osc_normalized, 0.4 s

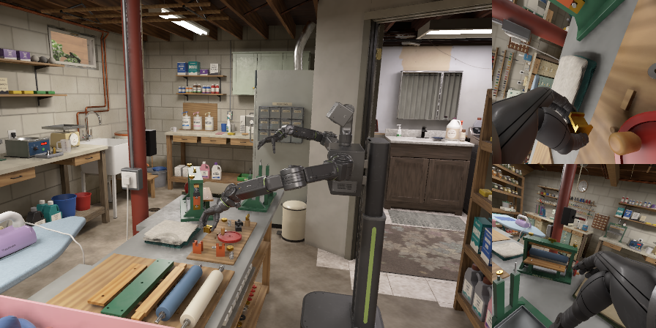R 502 -273 325, 13 52 -84, 95 18 26, 81, tips 13 -10 103, 18 89 104, 3 90 105, -11 90 102, -24 88 86. L 643 414 62, 10 41 -91, -97 24 0, 24, tips 14 -21 104, 17 -58 105, 4 -58 105, -10 -57 103, -23 -55 92. Base. Camera 158 1805 667, 22 -95 -20, -97 -23 2

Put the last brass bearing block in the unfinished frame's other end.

[0.000, 0.000, 0.000, 0.000, 0.000, 0.000, -1.00, 0.000, 0.000, 0.000, 0.000, 0.000, 0.000, 0.000, 0.000, 0.000, 0.000, 0.000, 0.000, 0.000, 0.000, 0.000, 0.005, -0.001, 0.016, 0.000, 0.000, 0.000, 0.78, 0.000, 0.000, 0.000, 0.000, 0.000, 0.000, 0.000, 0.000, 0.000, 0.000, 0.000, 0.000, 0.000, 0.000, 0.000, 0.000, 0.000, 0.000]
